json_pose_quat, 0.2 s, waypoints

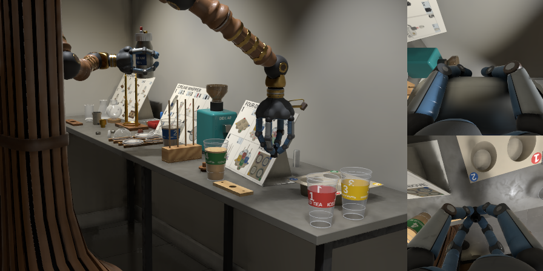R 356 -825 169, 1 -1 -100, -96 -26 0, 18, tips 0 -18 178, 20 -1 179, 0 20 178, -18 0 178. L 570 0 423, 71 -71 2, 49 51 71, 39, tips 0 33 175, 25 2 173, -3 -26 173, -25 -2 172. Base. Camera -1282 -1993 604, 72 66 -19, 68 -74 1
{"right": {"position": [0.356, -0.825, 0.169], "rotation": [0.001, 0.795, -0.607, 0.004], "gripper": 0.018, "thumb": [0.000, -0.018, 0.178], "index": [0.020, -0.001, 0.179], "middle": [0.000, 0.020, 0.178], "ring": [-0.018, 0.000, 0.178]}, "left": {"position": [0.570, 0.000, 0.423], "rotation": [0.713, 0.496, 0.496, 0.000], "gripper": 0.039, "thumb": [0.000, 0.033, 0.175], "index": [0.025, 0.002, 0.173], "middle": [-0.003, -0.026, 0.173], "ring": [-0.025, -0.002, 0.172]}, "base": [0.000, 0.000, 0.000]}

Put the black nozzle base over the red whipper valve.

{"right": {"position": [0.356, -0.824, 0.224], "rotation": [-0.003, 0.795, -0.607, 0.000], "gripper": 0.003, "thumb": [0.000, -0.002, 0.169], "index": [-0.004, 0.000, 0.164], "middle": [0.000, -0.004, 0.164], "ring": [0.004, 0.000, 0.164]}, "left": {"position": [0.570, -0.001, 0.424], "rotation": [0.709, 0.498, 0.498, 0.000], "gripper": 0.024, "thumb": [-0.001, 0.007, 0.161], "index": [0.008, -0.016, 0.165], "middle": [0.017, -0.008, 0.164], "ring": [-0.010, 0.018, 0.165]}}
